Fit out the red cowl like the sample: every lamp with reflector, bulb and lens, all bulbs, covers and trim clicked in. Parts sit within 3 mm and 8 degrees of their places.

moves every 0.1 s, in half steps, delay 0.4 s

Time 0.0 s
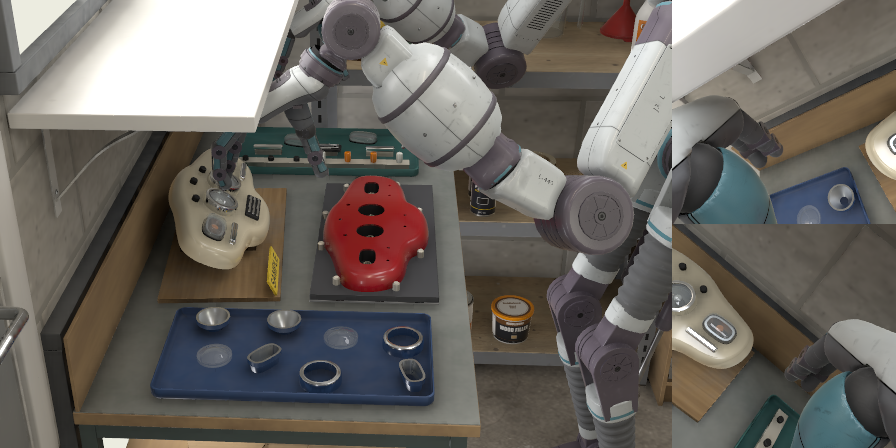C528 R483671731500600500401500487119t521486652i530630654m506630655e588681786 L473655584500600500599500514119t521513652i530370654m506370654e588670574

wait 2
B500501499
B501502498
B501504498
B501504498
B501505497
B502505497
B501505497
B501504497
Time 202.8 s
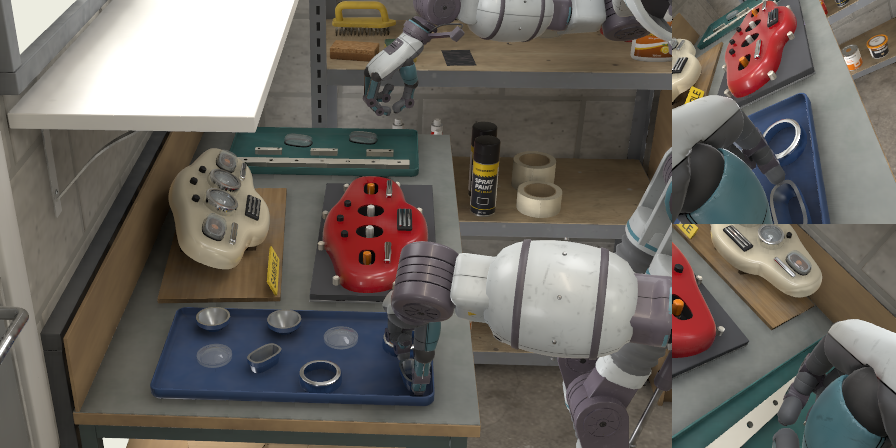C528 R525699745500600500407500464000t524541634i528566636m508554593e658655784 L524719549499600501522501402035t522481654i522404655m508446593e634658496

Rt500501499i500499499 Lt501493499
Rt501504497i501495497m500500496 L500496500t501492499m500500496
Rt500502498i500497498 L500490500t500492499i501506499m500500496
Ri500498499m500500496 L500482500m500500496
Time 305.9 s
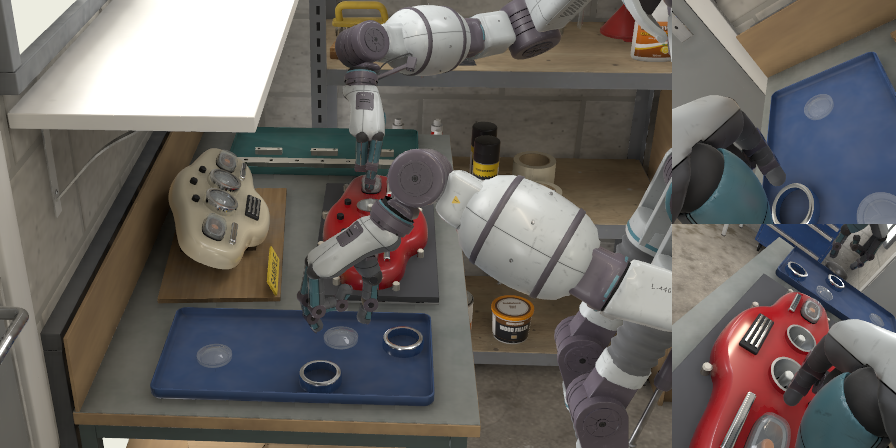C528 R513707690500600501493501400046t522512653i521603655m509554592e604662778 L497703558500600499596500528033t521479653i522406655m508446593e624679519

hold
hold
hold
R502504498
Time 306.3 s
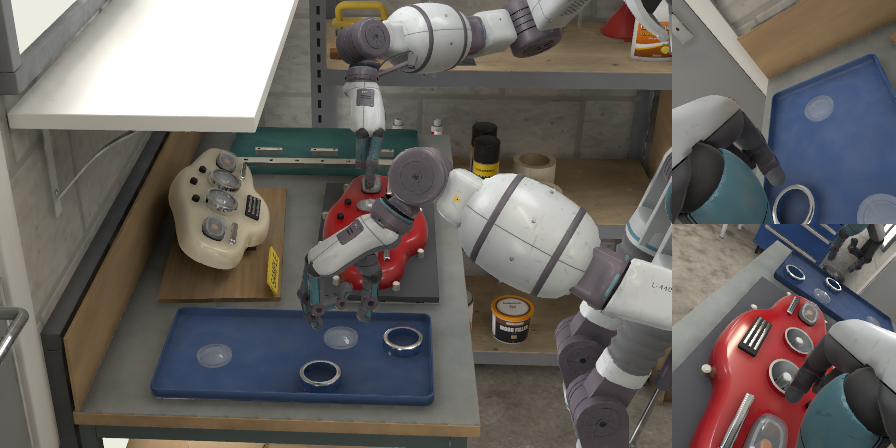C528 R513706691499600500493500400047t521511653i521604655m509554593e604662778 L497703558500600499596500528033t521479653i522406655m508446593e624679519

R502506498
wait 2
R502502500
hold
Lt500504501i499495501
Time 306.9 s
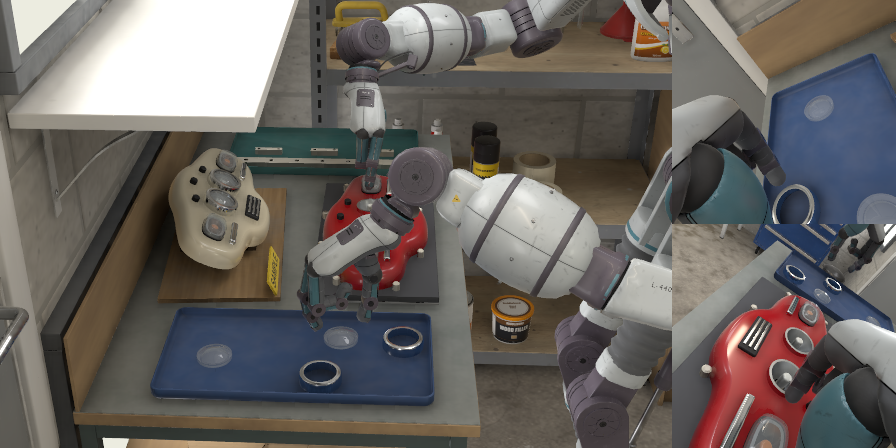C528 R513706690500600500493500400046t521512653i521604655m509554593e604662778 L497703558500600499596500528033t521479653i522406655m508446593e624679519

Lt500514502i499483502
Lt501521501i500477500
Lt501527498i501473497
Lt500521498
Li500490498
Lt500505499
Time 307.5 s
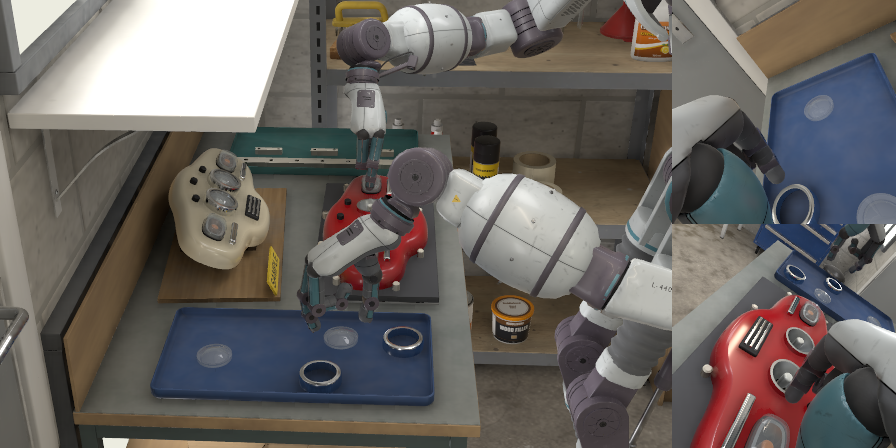C528 R514706690500600500493500400046t521512653i521604655m509554593e604662778 L497703558500600499596500528042t521484654i521398656m508446593e624679519

hold
hold
R501496510500508500500t500502500i500498500 L501504514t500498501i500502501
R505490520500516500500t500506500i500495500 L502510530t500495501i500506501
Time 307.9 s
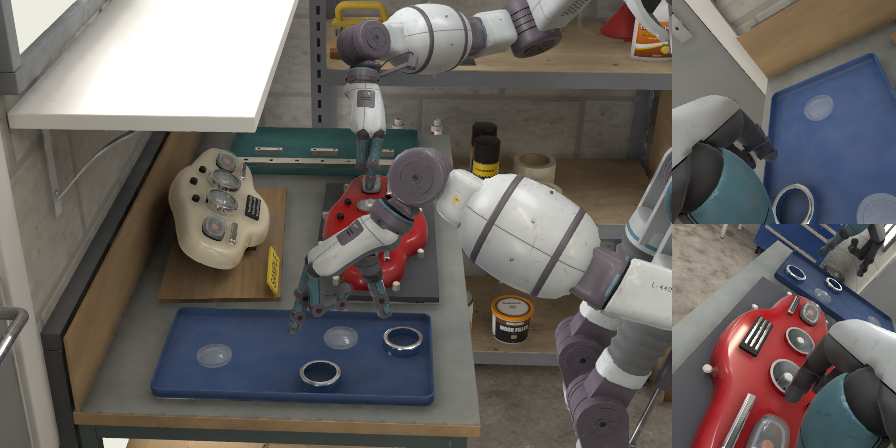C528 R514706690500600500493500400046t521512653i521604655m509554593e604662778 L497703558500600499596500528084t521512652i522371653m508446593e624679519

R508482535500524500500t500509500i500491500 L503526548t500492501i500509501
R509476543500532500500t500511500i501490500 L502542558t500490501i500510500
R511474549500538500500t500510500i501490500e556476532 L502556556t500489501i500509500
R511476549500540500500t501507499i501492499m500500499 L503560548i500509500
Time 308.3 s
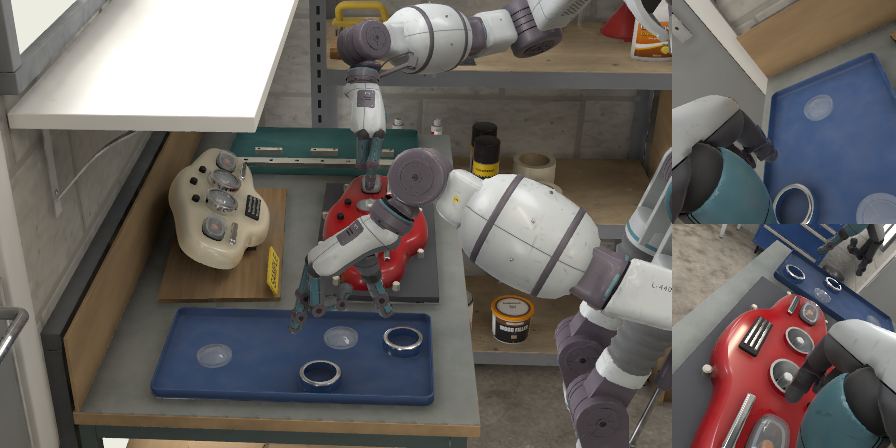C528 R514706691500600500491500400046t521513653i521603655m509554593e605661779 L497703558500600499596500528084t522513652i522373654m508446593e624679519

R513478549500538500500t500498500i500499500m499500500 L504550534i500510500
R511480551500538500500t500499500i500499500m500500501 L503536522t500498498i500511495
R511482553500538500500i500499500m500500501 L501516510t499495499i501511489
R511486553500540500500t501514498i502486498m500500498 Lt499492500i500505492
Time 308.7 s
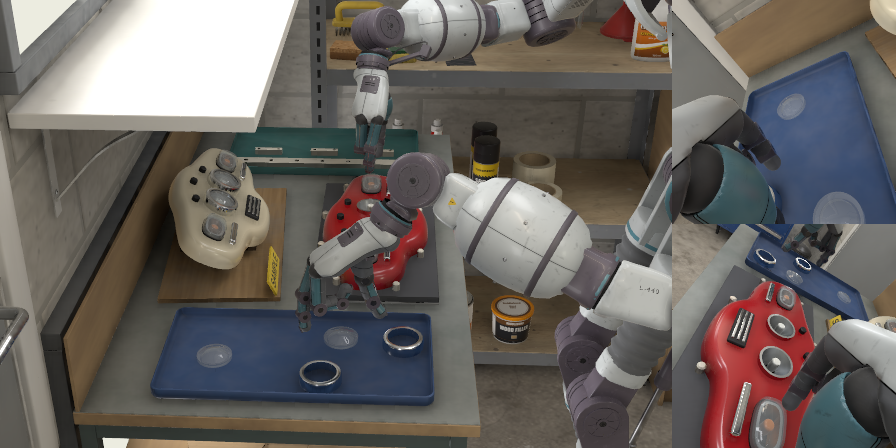C528 R515701699500600500469500405029t521524653i522592655m509554593e614657785 L498711569500600499596500528066t522502655i522386655m508446593e623684527

R512490555502540500500t500501500i500499500m500501500 Lt500492498i501503492
R512494555502538500500t500502500i500499500m500501500e557478516 L500502500t501490492i501502494
R512498555500538502500t499496501i499506501m500500501 Lt502489485i501502495
R513500553500538500500 Lt500496493
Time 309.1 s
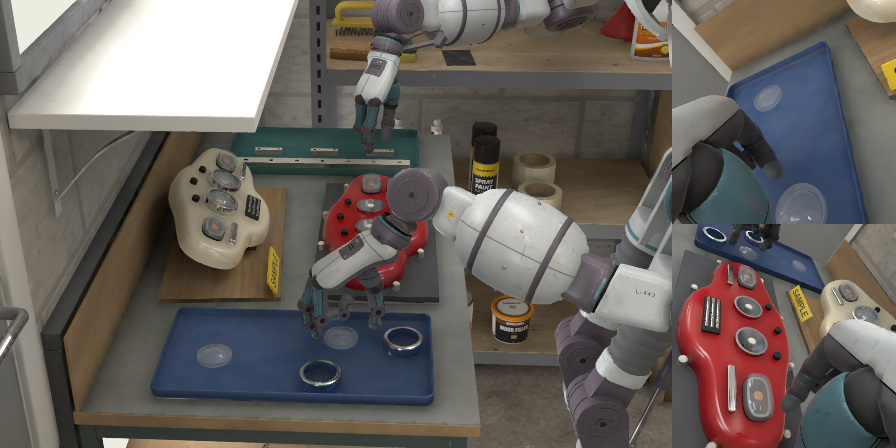C528 R518697710500600500444500417026t521525653i522589655m508554593e626650791 L498719574500600499596500528052t522495654i522401649m508446593e625687531

R511502551502538500500 Lt500498493
R511504551502538500500t500499500 Lt499500500i500502499
R512508555502540500500 Lt500495499i501505499m500500498
R512510559502540500500e555518480 Lt500499499i500501500m500500501
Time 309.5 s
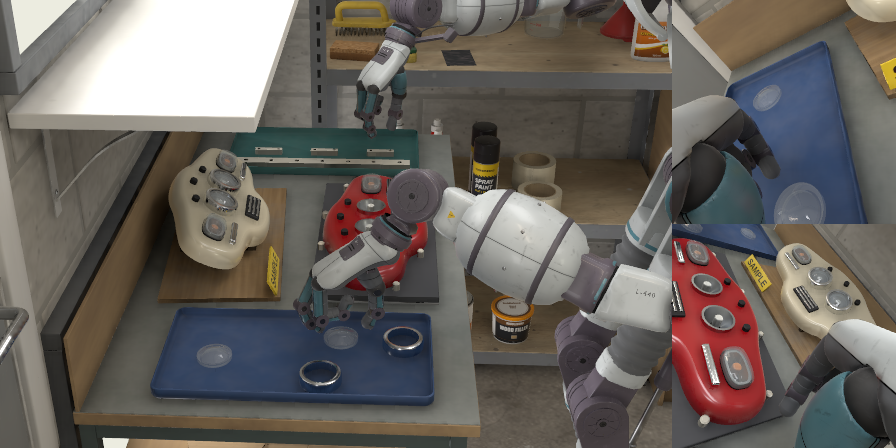C528 R521695723500600500421500439022t521529653i523586655m508555593e640644795 L498719574500600499596500528035t523480643i523405639m508446593e625687531

R512512557502538500500e552528471 Lt501500497i500498501m500500501
R513514553502534500500 Lt501501497m500500501
R509512541502528500500
R506508526502520500500
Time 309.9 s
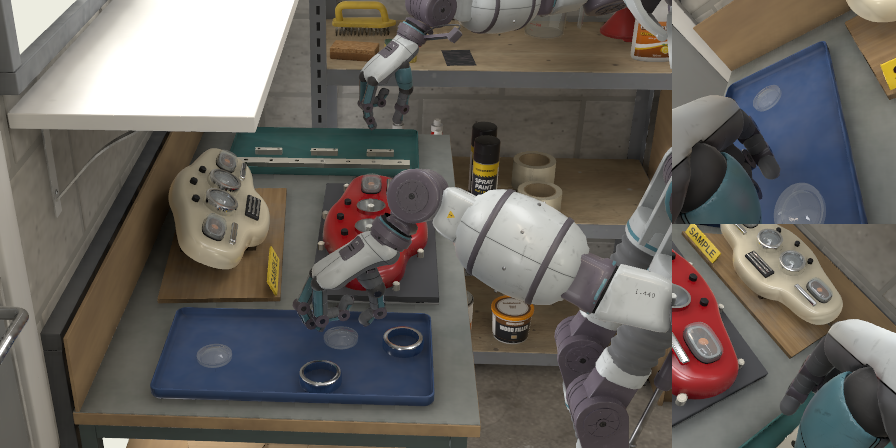C528 R522696733500600500408500461023t521528653i523588655m508554593e648644794 L498719574500600499596500528033t522479641i524407639m508445592e625687531

R503504512
hold
R500502500
hold
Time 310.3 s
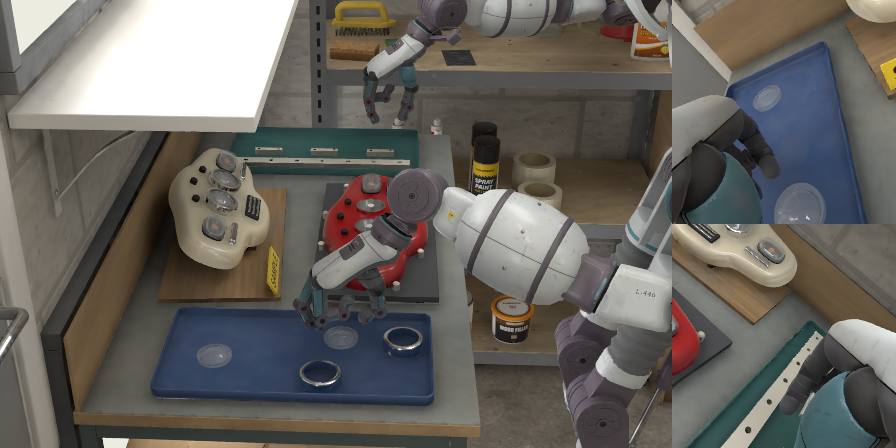C528 R525698744500600500401500485023t521528653i523588655m508554593e658649789 L498719575500600499596500528033t523479638i524405639m508446593e625687531

hold
hold
hold
R498498498
hold
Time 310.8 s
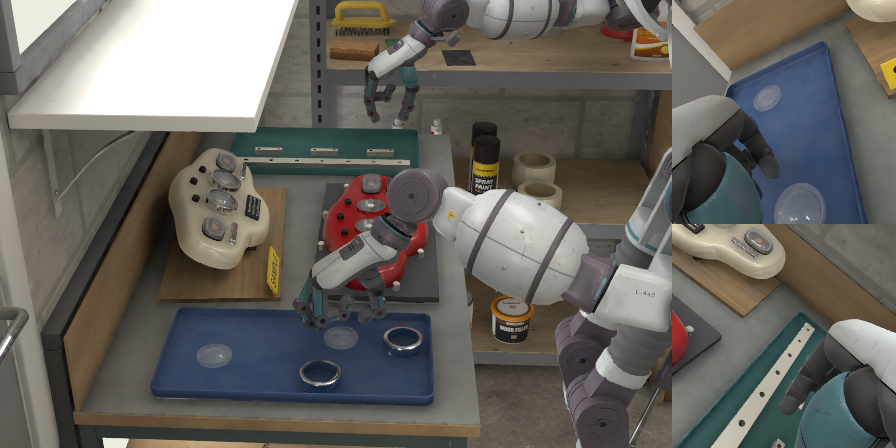C528 R525699745500600501401500488023t521528653i523588655m508554593e659650787 L498719575500600499596500528033t524479638i524405639m508446593e625687531

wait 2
L498510500502502498500
L496518502502502496500
L496526502502500496500
L500526502
L502526500
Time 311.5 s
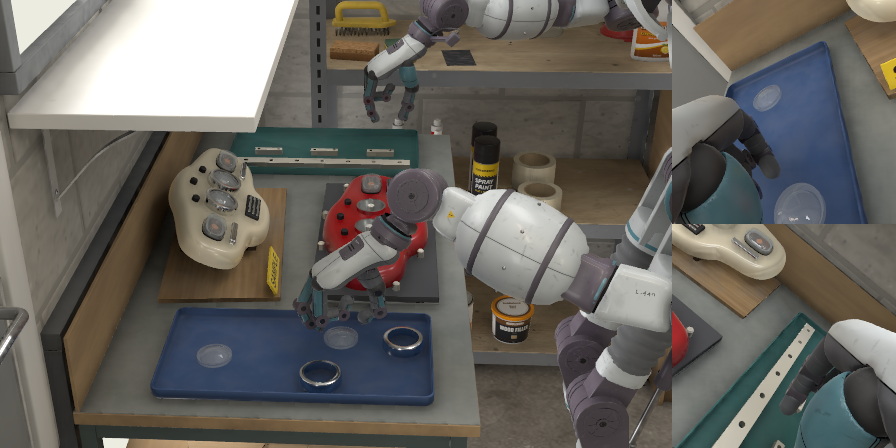C528 R525698745500600501401500488023t521528653i523588655m508554593e658650787 L498719575500600499596500528033t524479638i524405639m508446593e625687531

L500520500
L500514500
hold
hold
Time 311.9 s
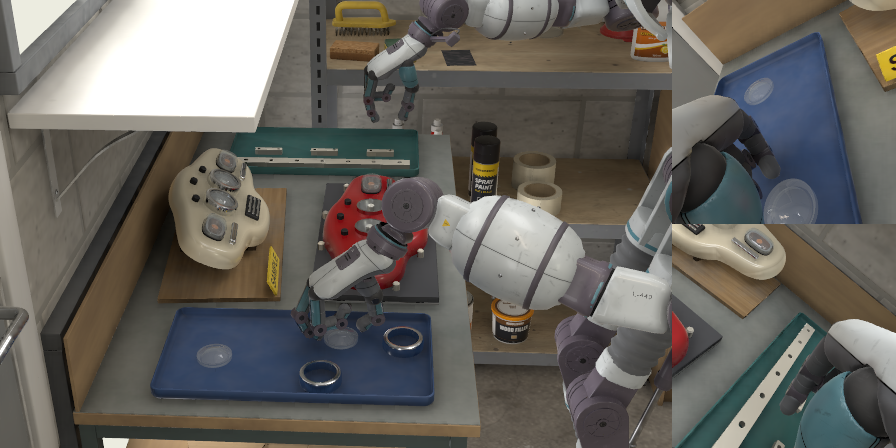C528 R525698745500600501401500488023t521528653i523588655m508554593e658650787 L498724575503600501596497528033t524479638i524405639m508446593e625687532

Lt501496495i501503496
L500504500t501495495i501504496
Lt500497498i500500499
Lt500500502i500501501m500500499
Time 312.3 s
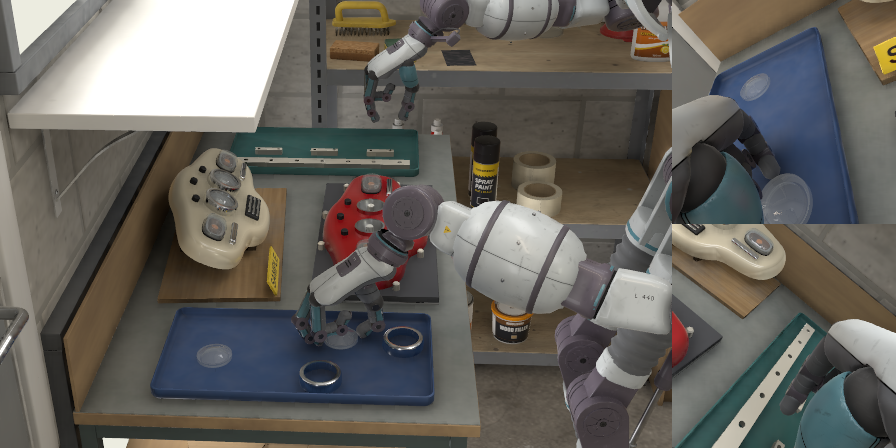C528 R525698745500600501401500488023t521528653i523588655m508554593e658650787 L498726575502600501596498528033t523479638i524406639m508446593e626688533

Lt500499502i500504501m500500496
hold
Lt500498500i501504499m500500496
Lm500500496
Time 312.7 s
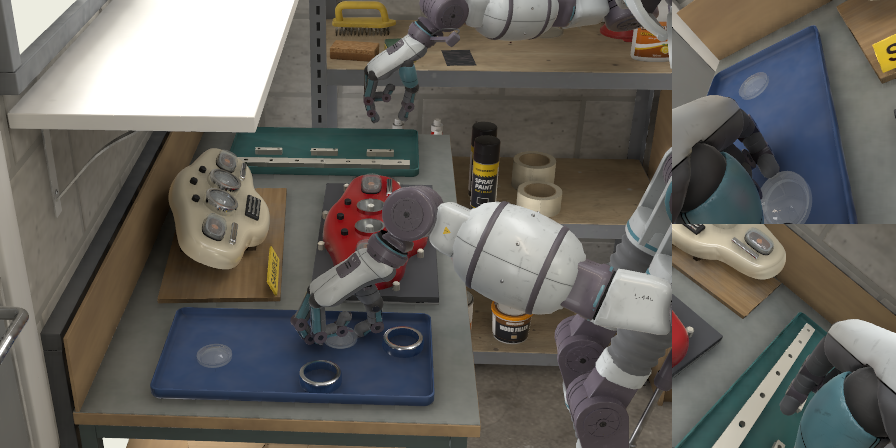C528 R525698745500600501401500488023t521528653i523588655m508554593e658650787 L497726575502600501596498528029t524476634i524407636m508446593e626688533

Lm500500496
Li500503499m500500496
hold
hold
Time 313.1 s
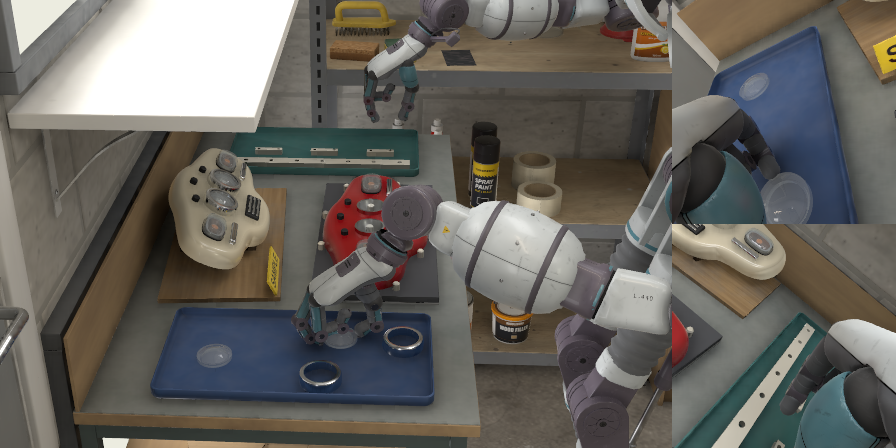C528 R525698745500600501401500488023t521528653i523588655m508554593e658650787 L497726575503600501596497528029t524476636i524408637m508445589e625688533

hold
hold
hold
hold
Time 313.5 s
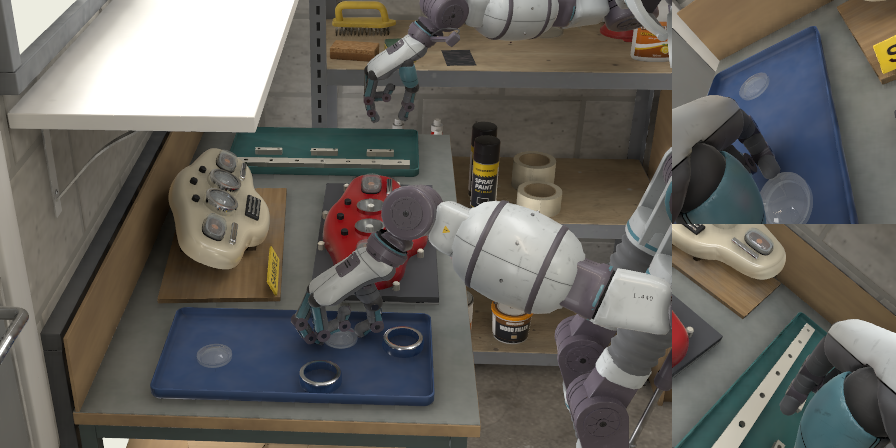C528 R525698745500600501401500488023t521528653i523588655m508554593e658650787 L497726575503600501596497528029t524476636i524408637m509445584e625688533

L502500498
L502498498
L500496500
L500492500
L500486500t500497499
L500478500t500496499i500503499m500500498e495494490
L500478502m500499497
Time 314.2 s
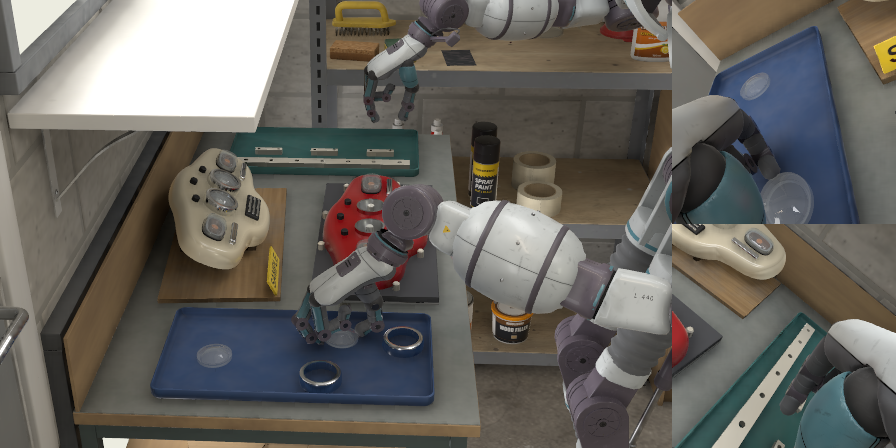C528 R525698745500600501401500488023t521528653i523588655m508554593e658650787 L498726575503600501596497528029t524476636i524408636m509445584e625688533

L500480500t500496499m500499497
L500486500m500499497
L498488500
L500494502
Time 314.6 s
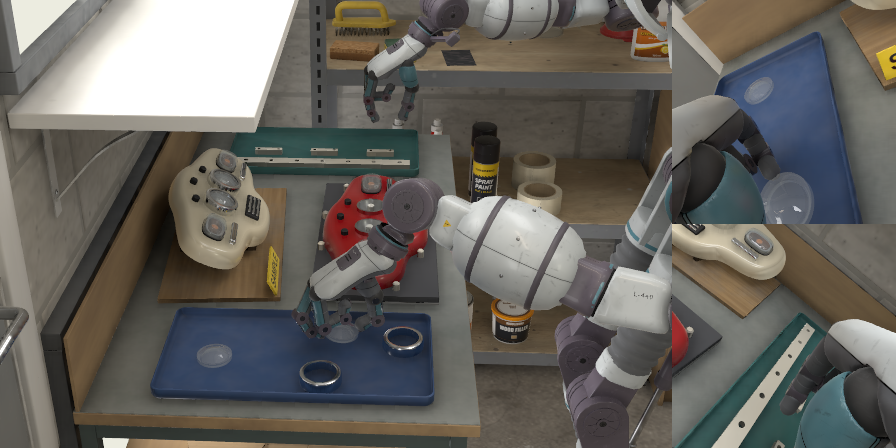C528 R525698745500600501401500488023t521528653i523588655m508554593e658650787 L498722575502600501596498528029t524476636i524409636m509445582e624687531

L500498500
hold
hold
L503488516
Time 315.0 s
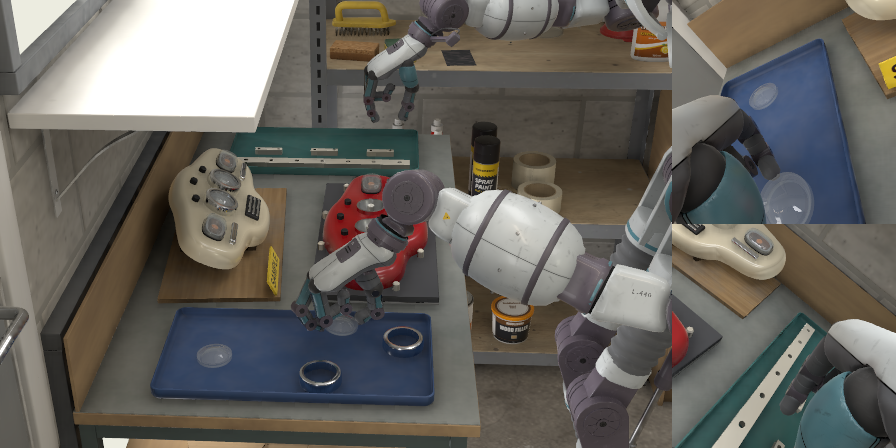C528 R525698745500600501401500488023t521528653i523588655m508554593e658650787 L498720575502600501596498528029t524476636i524409636m509444579e624687531

L506476534
L510464559500502498500
L513458577500504496500
L514456591
L515462599500502496500e460522555
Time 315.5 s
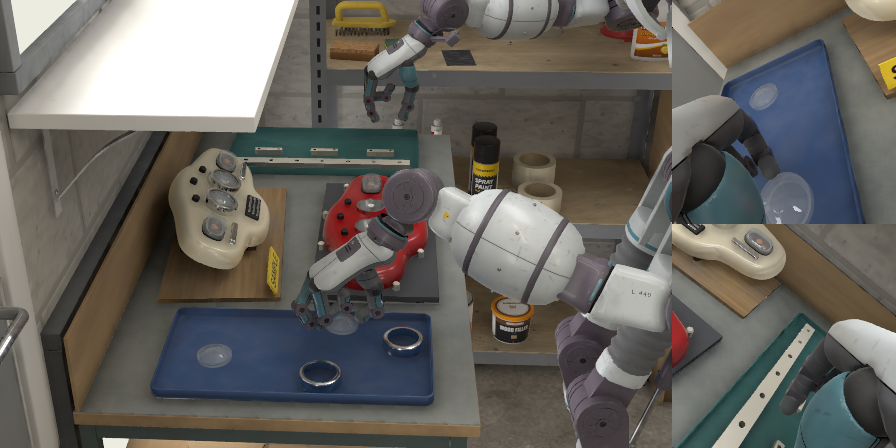C528 R525698745500600501401500488023t521528653i523588655m508554593e658650787 L498719576502600501596497528029t524476636i524409636m509444579e623687531

L517472603500502496500e458522561
L517482605500504496500
L517492607500504494500
L517494607
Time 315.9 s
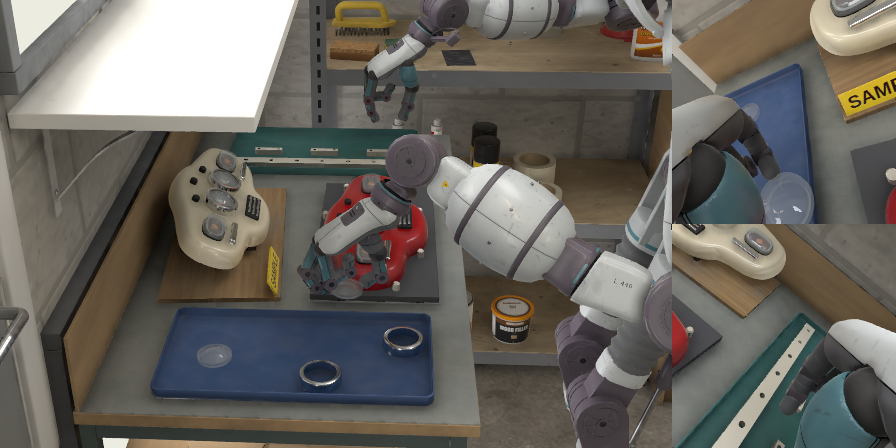C528 R525698745500600501401500488023t521528653i523588655m508554593e658650787 L500710591504600501597496526029t524476636i524409636m509444579e618691539

L517498607500502496500
L519500607500504496500e473512572
L517500607500504496500e473508570
L517500605500504496500e477506575
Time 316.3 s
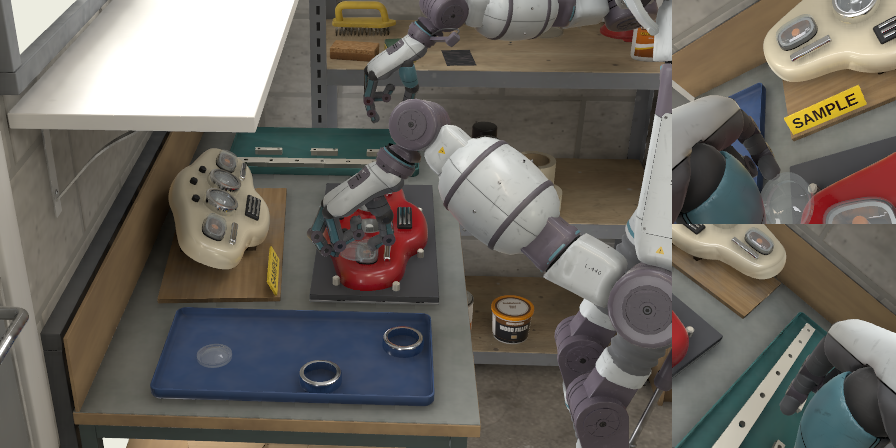C528 R525698745500600501401500488023t521528653i523588655m508554593e658650787 L504706613506600501597494524029t524476636i524409636m509444579e610695553

L517500607e481506579
L519506607502502496500e485504577
L517512601502504496500
L516516591
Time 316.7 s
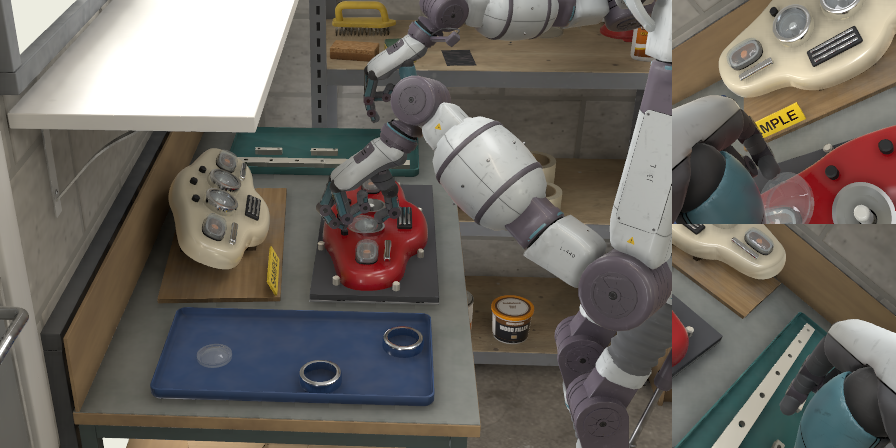C528 R525698745500600501401500488023t521528653i523588655m508554593e658650787 L508706635509600500597491522029t524476636i524409636m509444579e605698569

L512522567500502498500
R500500500 L507520541
L501512516
L500504504
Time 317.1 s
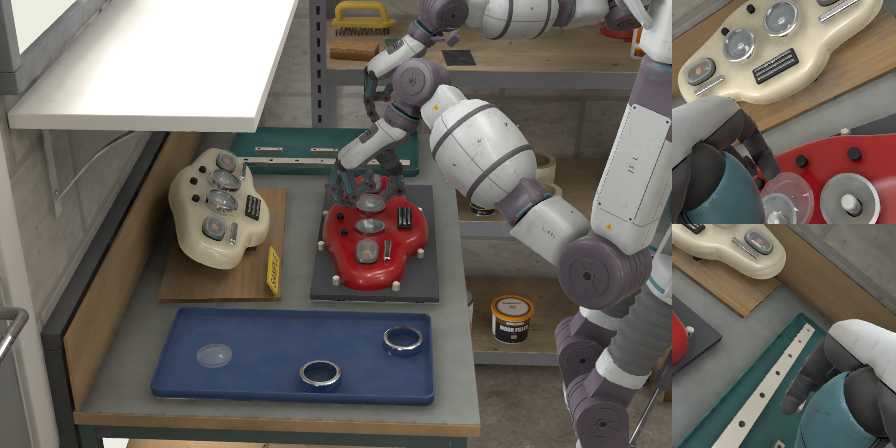C528 R525698745500600501401500488023t521528653i523588655m508554593e658650787 L512708660512599501597488520029t524476636i524409636m509444579e602699588

hold
hold
L498504498
L498508498
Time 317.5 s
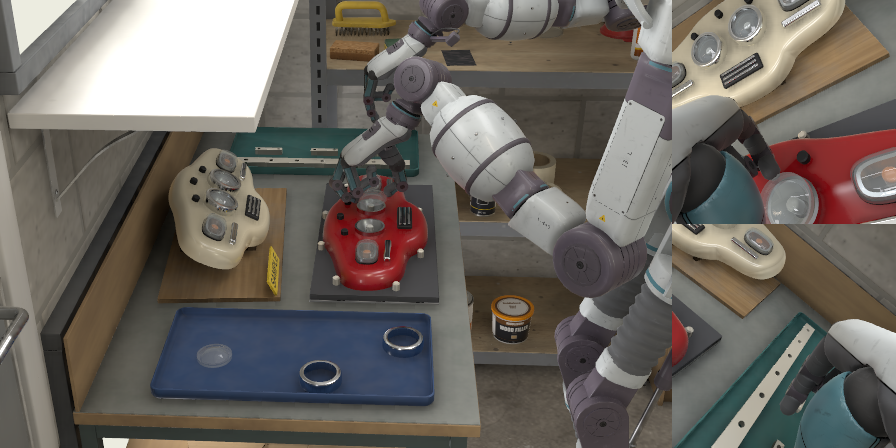C528 R525698745500600501401500488023t521528653i523588655m508554593e658650787 L513711667513599500597488519029t524476636i524409636m509444579e602699592

L498510498
L500508500
L500508500
L500510500
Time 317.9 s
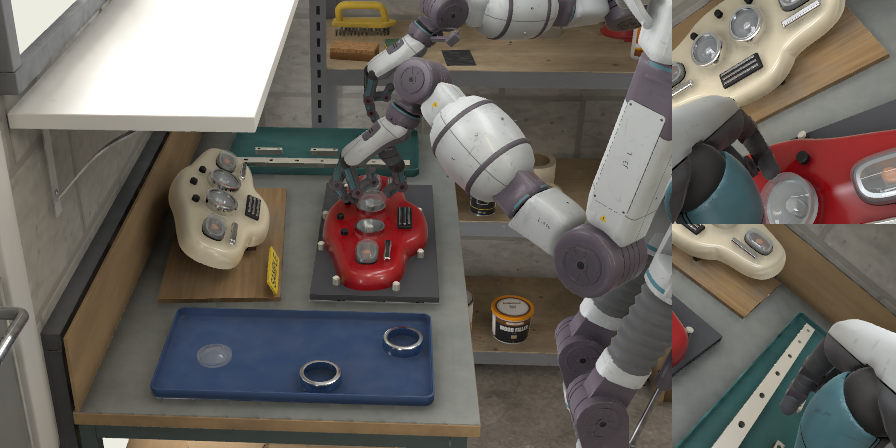C528 R525698745500600501401500488023t521528653i523588655m508554593e658650787 L513711667512599501597488519029t524476636i524409636m509444579e602699592

L500508500
hold
hold
Li500502500
